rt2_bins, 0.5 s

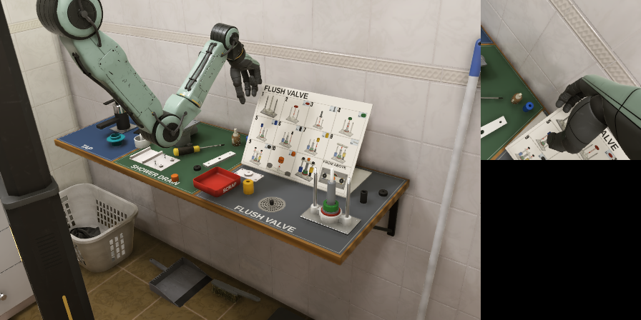R 643 149 251, 7 -10 -99, 83 55 0, 55, tips 19 19 148, 31 93 150, 8 94 150, -14 48 80. Base. Camera -185 -1135 802, 46 75 -47, 84 -55 -6

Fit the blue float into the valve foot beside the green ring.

0 150 192 70 125 126 131 131 128 128 128 128 128 128 128 128 128 128 128 128 128 128 128
